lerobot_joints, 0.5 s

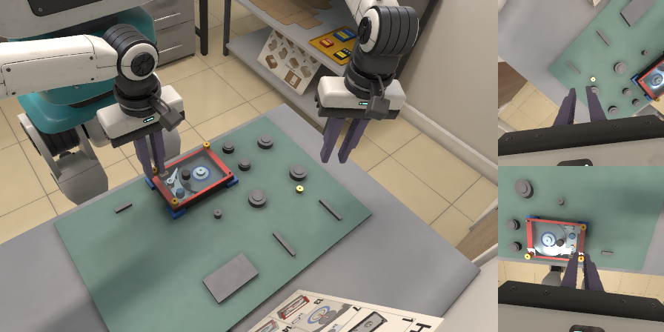R joints 101 22 -104 114 -85 77 -84, 358 -46 81, 1 0 -100, -9 -100 0, 13. L joints 99 31 -98 67 98 -90 -3, 578 222 137, 0 0 -100, -63 -78 0, 24. Torso joints 348. Base. Camera 767 -222 634, -42 46 -78, 66 75 9
{"right_j1.pos": 101.3, "right_j2.pos": 21.8, "right_j3.pos": -104.0, "right_j4.pos": 114.4, "right_j5.pos": -84.6, "right_j6.pos": 76.9, "right_j7.pos": -83.9, "right_grip.pos": 10, "left_j1.pos": 98.8, "left_j2.pos": 30.7, "left_j3.pos": -97.7, "left_j4.pos": 67.1, "left_j5.pos": 98.4, "left_j6.pos": -90.1, "left_j7.pos": -3.1, "left_grip.pos": 19, "t1.pos": 348.0, "forward.pos": 0.0, "left.pos": 0.0, "turn_left.pos": 0.0}

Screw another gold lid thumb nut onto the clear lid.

{"right_j1.pos": 100.1, "right_j2.pos": 21.4, "right_j3.pos": -104.7, "right_j4.pos": 115.5, "right_j5.pos": -86.0, "right_j6.pos": 76.0, "right_j7.pos": -84.3, "right_grip.pos": 0, "left_j1.pos": 98.8, "left_j2.pos": 30.7, "left_j3.pos": -97.7, "left_j4.pos": 67.1, "left_j5.pos": 98.4, "left_j6.pos": -90.1, "left_j7.pos": -3.0, "left_grip.pos": 19, "t1.pos": 348.0, "forward.pos": -0.2, "left.pos": 0.0, "turn_left.pos": 0.0}
